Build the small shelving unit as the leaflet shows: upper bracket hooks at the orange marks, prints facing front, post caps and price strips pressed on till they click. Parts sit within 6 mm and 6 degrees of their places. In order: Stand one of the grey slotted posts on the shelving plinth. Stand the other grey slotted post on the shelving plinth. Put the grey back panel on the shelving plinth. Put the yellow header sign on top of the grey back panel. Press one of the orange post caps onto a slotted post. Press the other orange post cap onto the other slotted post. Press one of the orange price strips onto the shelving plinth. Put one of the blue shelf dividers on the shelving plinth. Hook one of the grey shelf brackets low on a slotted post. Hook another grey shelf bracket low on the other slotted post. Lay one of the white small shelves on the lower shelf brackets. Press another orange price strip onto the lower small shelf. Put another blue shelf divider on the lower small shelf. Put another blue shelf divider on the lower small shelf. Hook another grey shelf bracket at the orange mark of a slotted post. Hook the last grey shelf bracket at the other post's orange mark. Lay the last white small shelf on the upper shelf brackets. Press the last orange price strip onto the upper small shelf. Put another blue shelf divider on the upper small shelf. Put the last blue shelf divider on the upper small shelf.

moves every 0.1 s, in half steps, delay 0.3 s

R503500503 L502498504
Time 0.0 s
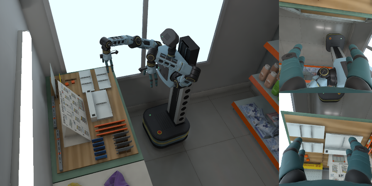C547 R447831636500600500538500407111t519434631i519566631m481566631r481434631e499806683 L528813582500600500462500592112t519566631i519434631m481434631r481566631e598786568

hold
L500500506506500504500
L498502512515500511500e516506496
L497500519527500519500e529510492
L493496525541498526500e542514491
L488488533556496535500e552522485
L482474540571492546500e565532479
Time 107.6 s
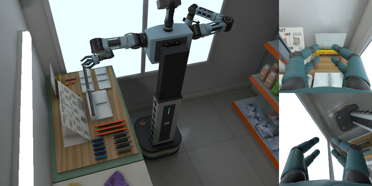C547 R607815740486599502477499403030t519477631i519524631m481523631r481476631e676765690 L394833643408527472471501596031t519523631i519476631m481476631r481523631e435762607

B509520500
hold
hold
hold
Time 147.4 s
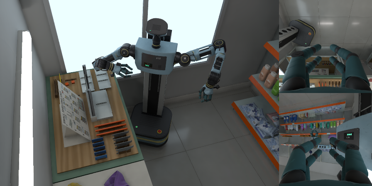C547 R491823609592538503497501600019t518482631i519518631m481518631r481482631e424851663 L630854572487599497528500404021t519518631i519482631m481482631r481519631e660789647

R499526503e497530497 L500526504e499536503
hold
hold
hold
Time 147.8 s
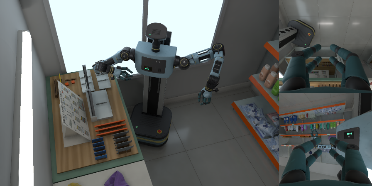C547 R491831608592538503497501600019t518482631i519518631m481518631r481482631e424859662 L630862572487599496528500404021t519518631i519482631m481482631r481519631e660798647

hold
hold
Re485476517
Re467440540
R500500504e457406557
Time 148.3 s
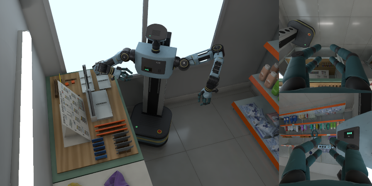C547 R491832608592538503497501600019t518482631i519517631m481518631r481482631e423861662 L630863573487599497528500404021t519518631i519482631m481482631r481519631e660800647

Re458388561
R499500503e467382555
Re477390544
Re486406534
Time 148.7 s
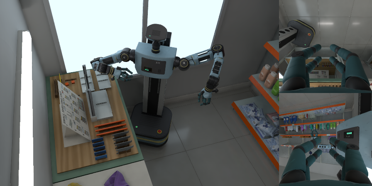C547 R491832609592538503496501600019t518482631i519518631m481518631r481482631e419854667 L630863573487599497528500404021t519518631i519482631m481482631r481519631e660800647

Re493430520
Re496448512
L500498500
Re498476505
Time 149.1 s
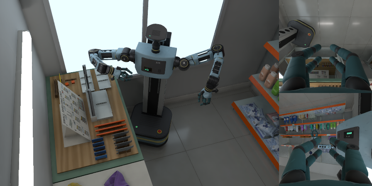C547 R491832609592538503497501600019t518482631i519518631m481518631r481482631e415836675 L630863573487599497528500404021t519518631i519482631m481482631r481519631e660800647

hold
Re500484504 Le500498500
hold
hold
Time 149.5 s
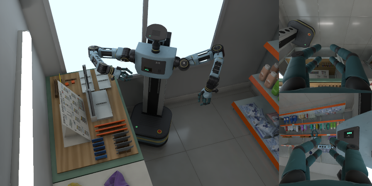C547 R491832609592538503497501600019t518482631i519518631m481518631r481482631e414829677 L630863572487599497528500404021t519518631i519482631m481482631r481519631e660800647

hold
R501500502
hold
hold
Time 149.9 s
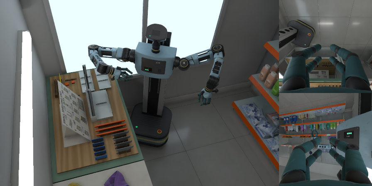C547 R491832609592538503497501600019t518482631i519518631m481518631r481482631e414827677 L630863572487599497528500404021t519518631i519482631m481482631r481519631e660800647

R502478516503504501500
R502454532507508501500
R504424550512514502500
R505404563515518500500
R507396569517518499500
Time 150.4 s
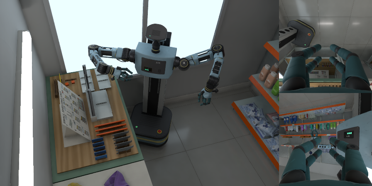C547 R491831609592538503497500600019t518482631i519518631m481518631r481482631e414827677 L630863572487599497528500404021t519518631i519482631m481482631r481519631e660800647

R507396569517518499500e503520501
R506398567517518499500e499520481
R505400565517516499500e493522457
R505400565516516498500e491510443
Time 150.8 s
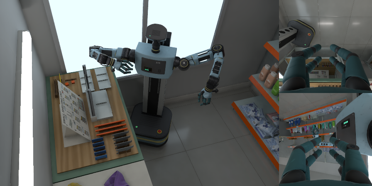C547 R492818617592539497507493600019t518482631i519518631m481518631r481482631e415832681 L630863572487599497528500404021t519518631i519482631m481482631r481519631e660800647

R504398568519518499500e489494433
R501394571521522498500e489476433
R491398573524526496500e492462445
R480406571527530493500e495460461
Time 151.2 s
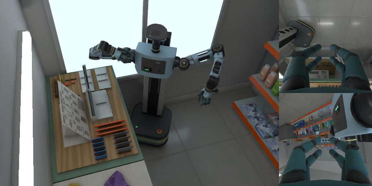C547 R493801628591541490517484597019t518482631i519518631m481518631r481482631e415835676 L630863572487599497528500404021t519518631i519482631m481482631r481519631e660800647

R466426560530534490500e499470481
R455448547532536489500e499486492
R444474532531536487500e500512485
R435496521531536485500e502526480
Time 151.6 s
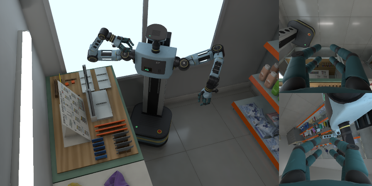C547 R491785638589542482531472591019t518482631i519518631m481518631r481482631e413830668 L630863572487599497528500404021t519518631i519482631m481482631r481519631e660800647

R428516509531536485500
R423530502531536485500
R419538497532538484500
R418542495532538484500
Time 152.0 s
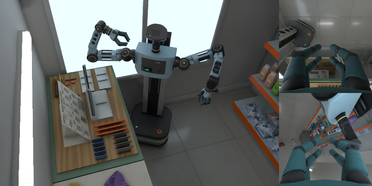C547 R483779644587540471546455576019t518482631i519518631m481518631r481482631e413830665 L630863573487599497528500404021t519518631i519482631m481482631r481519631e660800647

R418544495531538485500
R418544495531538485500
R418544495531538485500e509536507
R419544493531538485500e509538542
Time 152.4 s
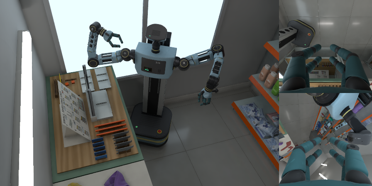C547 R470784644584538460555438557019t518482631i519518631m481518631r481482631e415839660 L630863572487599497528500404021t519518631i519482631m481482631r481519631e660800647

R419544493531538487500e509538585
R420544495531538487500e514530616
R419544497531538487500e518520627
R420542496531538487500e523508623
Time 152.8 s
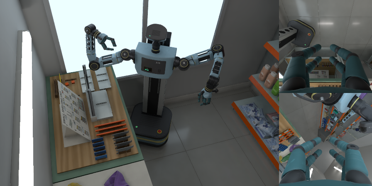C547 R457791642578537450557425534019t518482631i519518631m481518631r481482631e417846660 L630863572487599497528500404021t519518631i519482631m481482631r481519631e660800647

R420542496531538487500e525500607 L501500502
R420542495531538487500e525492591
R420544495531538487500e523490577
R419544493531538487500e520486563
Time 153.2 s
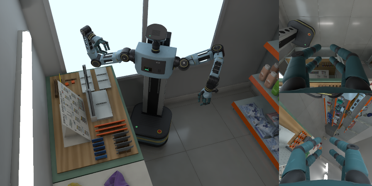C547 R443798641570540441555417508019t518482631i519518631m481518631r481482631e419851679 L630863573487599497528500404021t519518631i519482631m481482631r481519631e660800647

R419542493531538487500e517484551
R419542493531540487500e512480540
R419542493531540485500e511484532
R419544493531540485500e509484527
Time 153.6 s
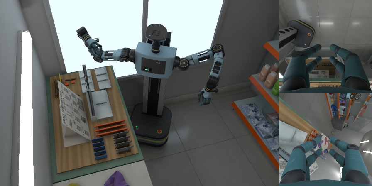C547 R430805640561545435546413483019t518482631i519518631m481518631r481482631e423850692 L630863573487599497528500404021t519518631i519482631m481482631r481519631e660800647

R419544493531538485500e503480518
R419544493531538487500e500482511
R419542493531538487500e496478506
R418542491531540485500
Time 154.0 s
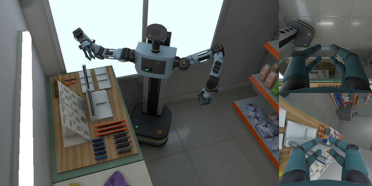C547 R416812638551552431533415459019t518482631i519518631m481518631r481482631e425847698 L630863573487599496528500404021t519518631i519482631m481482631r481519631e660800647

R420542490531540485500
R420544490531538485500
R418544491531538487500
R418544491531538487500
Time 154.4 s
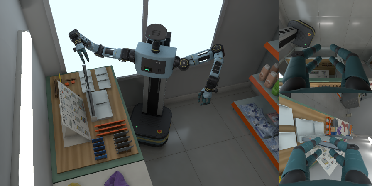C547 R403820637542560432515421440019t518482631i519518631m481518631r481482631e424844699 L630863573487599496528500404021t519518631i519482631m481482631r481519631e660800647

R418544491531540487500
R420542490531540487500
R420544490531538487500
R420544490531538485500
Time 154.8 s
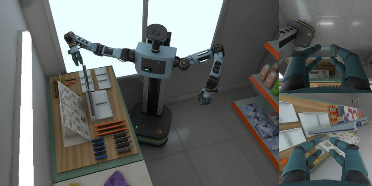C547 R389827635533568435494432427019t518482631i519518631m481518631r481482631e422839697 L630863573487599496528500404021t519518631i519482631m481482631r481519631e660800647

R421544492531538487500
R421544492531540487500
R423544491530540488500
R425546492530540488500
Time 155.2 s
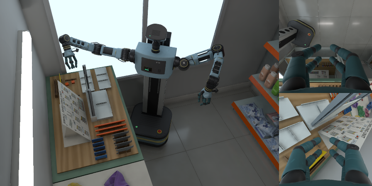C547 R376834634527576441473447420019t518482631i519518631m481518631r481482631e419834693 L630863573487599496528500404021t519518631i519482631m481482631r481519631e660800647

R432550494528540488500
R437554494528542488500
R444556495528544488500
R448558496526544489500
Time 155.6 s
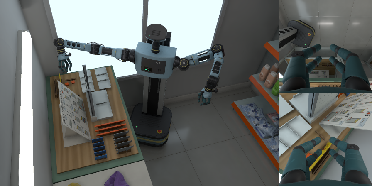C547 R363841633522583449452464420019t518482631i519518631m481518631r481482631e416828685 L630863573487599496528500404021t519518631i519482631m481482631r481519631e660800647

R456560499524544490500
R461564499522544491500
R466566501520546492500e498490470 Le498500501
R473568503519546494500e497496482
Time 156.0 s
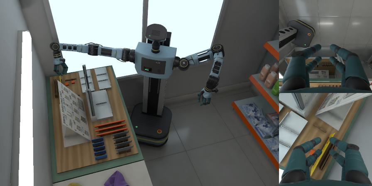C547 R353851631518588457432480430019t518482631i519518631m481518631r481482631e414822675 L630863573487599496528500404021t519518631i519482631m481482631r481519631e660800647

R476568504519548494500
R479568507517546493500
R481558506515540494500
R484546504512530497500
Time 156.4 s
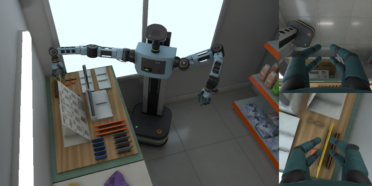C547 R348862631514592464416492447019t518482631i519518631m481518631r481482631e414820669 L630863572487599496528500404021t519518631i519482631m481482631r481519631e660800647

R490528502508520499500
hold
hold
hold
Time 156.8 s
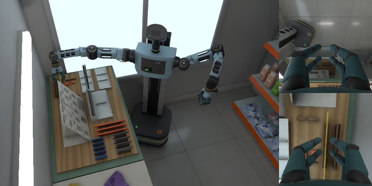C547 R344872631510595469405499467019t518482631i519518631m481518631r481482631e414822665 L630863572487599496528500404021t519518631i519482631m481482631r481519631e660800647

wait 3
R503498501
R504496498
hold
hold
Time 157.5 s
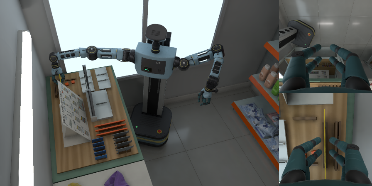C547 R344874632509595471404500472019t518482631i519518631m481518631r481482631e414822664 L630863572487599497528500404021t519518631i519482631m481482631r481519631e660800647

R503498501
hold
hold
R504512498
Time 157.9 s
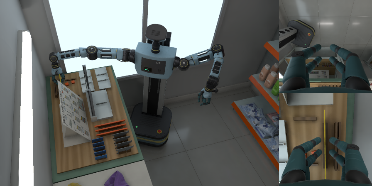C547 R344874631509595471404500472019t518482631i519518631m481518631r481482631e414822665 L630863572487599497528500404021t519518631i519482631m481482631r481519631e660800647

R504526494
R507540491
R507546491e500508500
R507544491e499504498
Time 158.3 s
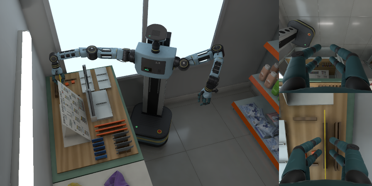C547 R344874631509595471404500472019t518482631i519518631m481518631r481482631e413822665 L630863572487599497528500404021t519518631i519482631m481482631r481519631e660800647

R505536491
R505522496
hold
hold
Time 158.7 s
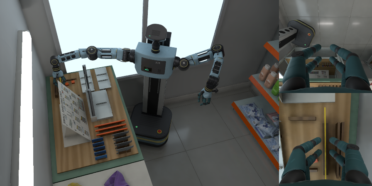C547 R345881629509595471404500472019t518482631i519518631m481518631r481482631e413823666 L630863572487599496528500404021t519518631i519482631m481482631r481519631e660800647

Rt500505500i500495500m500495500r500506500
hold
Rt500505500i500495500m500495500
Rt500505500i500495500m500495500r500506500
